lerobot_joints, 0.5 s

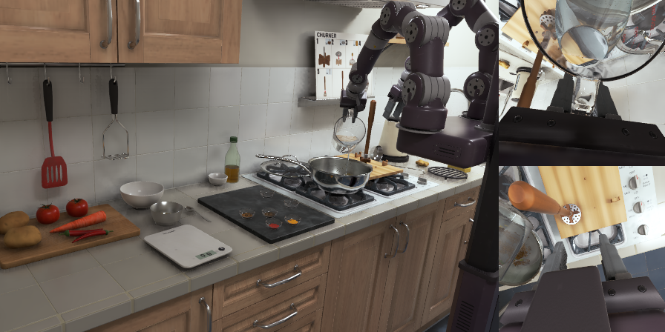R joints 8 1 36 114 1 9 -1, 426 -237 312, 34 -4 -94, -13 -99 0, 50. L joints -25 14 47 80 59 13 -77, 503 -63 297, 39 -39 -83, 72 69 1, 26. Torso joints 968. Base. Camera -593 1382 603, 73 -62 -29, -64 -77 6
{"right_j1.pos": 7.6, "right_j2.pos": 0.7, "right_j3.pos": 35.7, "right_j4.pos": 113.8, "right_j5.pos": 0.5, "right_j6.pos": 9.5, "right_j7.pos": -0.5, "right_grip.pos": 54, "left_j1.pos": -24.7, "left_j2.pos": 14.1, "left_j3.pos": 46.9, "left_j4.pos": 80.4, "left_j5.pos": 59.3, "left_j6.pos": 13.2, "left_j7.pos": -77.2, "left_grip.pos": 28, "t1.pos": 968.1, "forward.pos": 0.0, "left.pos": 0.0, "turn_left.pos": 0.0}

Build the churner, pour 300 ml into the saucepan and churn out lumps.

{"right_j1.pos": 7.6, "right_j2.pos": 0.6, "right_j3.pos": 35.7, "right_j4.pos": 113.8, "right_j5.pos": 0.5, "right_j6.pos": 9.4, "right_j7.pos": -0.6, "right_grip.pos": 54, "left_j1.pos": -24.4, "left_j2.pos": 11.8, "left_j3.pos": 50.6, "left_j4.pos": 78.7, "left_j5.pos": 62.1, "left_j6.pos": 13.4, "left_j7.pos": -80.1, "left_grip.pos": 0, "t1.pos": 968.3, "forward.pos": 0.0, "left.pos": -0.2, "turn_left.pos": 0.0}
